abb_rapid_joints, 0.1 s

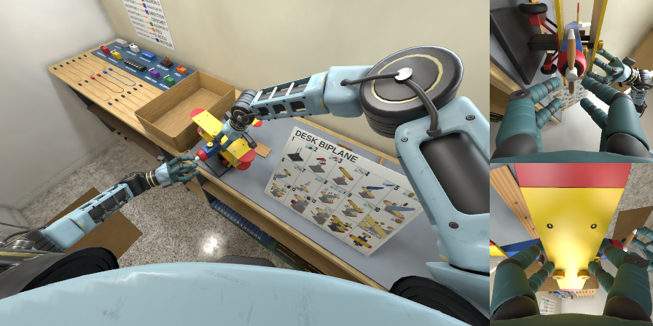R joints 104 -4 -130 72 -69 35 109, 544 98 192, 27 31 -91, -76 65 0, 70, tips 18 -42 131, 19 44 131, -19 35 131, -19 -35 131. L joints 3 50 -32 73 -18 61 -128, 455 229 129, 45 -89 -1, -1 -1 100, 29, tips 18 22 131, 19 -23 131, -19 -22 131, -19 22 131. Torso joints 856. Base. Head 5 57. Camera 123 7 692, 54 4 -84, 8 -100 0
T_ROB_R: MoveAbsJ [104.4,-4.4,-130.2,72.1,-68.6,34.5,109.3], vmax, fine, tool0;
T_ROB_R: g_MoveTo 69.6;
T_ROB_R: Set_thumb [18.3,-42.2,130.8];
T_ROB_R: Set_index [18.6,43.6,131.1];
T_ROB_R: Set_middle [-18.6,34.8,131.0];
T_ROB_R: Set_ring [-18.6,-34.8,131.0];
T_ROB_L: MoveAbsJ [3.0,49.7,-32.0,73.4,-18.0,61.3,-127.6], vmax, fine, tool0;
T_ROB_L: g_MoveTo 28.8;
T_ROB_L: Set_thumb [18.3,22.2,130.9];
T_ROB_L: Set_index [18.6,-22.7,131.1];
T_ROB_L: Set_middle [-18.6,-21.9,130.8];
T_ROB_L: Set_ring [-18.6,22.1,131.1];
Set_torso [855.9];
Set_base [0.0,0.0,0.0];
Set_head [4.6,57.2];

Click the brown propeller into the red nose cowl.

T_ROB_R: MoveAbsJ [104.1,-4.5,-130.2,71.8,-68.5,34.7,109.1], vmax, fine, tool0;
T_ROB_R: g_MoveTo 54.6;
T_ROB_R: Set_thumb [18.3,-35.3,130.8];
T_ROB_R: Set_index [18.6,35.1,131.1];
T_ROB_R: Set_middle [-18.6,35.3,131.5];
T_ROB_L: MoveAbsJ [1.6,51.0,-31.4,73.9,-17.0,62.2,-128.2], vmax, fine, tool0;
T_ROB_L: g_MoveTo 28.6;
T_ROB_L: Set_thumb [18.3,22.4,130.7];
T_ROB_L: Set_index [18.6,-23.0,130.4];
T_ROB_L: Set_middle [-18.6,-22.2,130.9];
T_ROB_L: Set_ring [-18.6,22.4,131.2];
Set_torso [855.1];
Set_base [0.2,-0.2,0.0];
